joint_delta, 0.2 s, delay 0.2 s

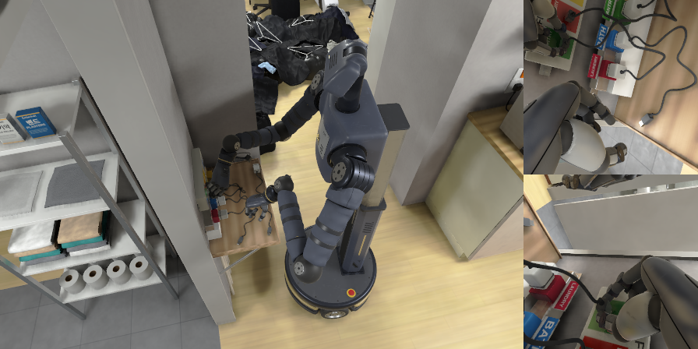R joints 29 12 -34 102 44 -67 -72, 558 20 223, 65 11 -76, -16 99 1, 3, tips 17 34 124, 19 60 126, 7 45 62, -10 43 56, -22 42 51. L joints 32 37 -73 133 1 -95 42, 390 113 165, 17 34 -93, -89 45 0, 15, tips 15 -26 124, 15 -68 125, 7 -44 74, -10 -40 66, -22 -39 60. Torso joints 846. Base. Camera 331 887 1385, 1 -63 -78, -100 5 -6

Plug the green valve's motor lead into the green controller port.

R541500486452534484450497t501527488i502472487m500500501r500500500l501499501 L501500502496504503499501t500500500i500500500m500500500r500499499l500500500 B500500500
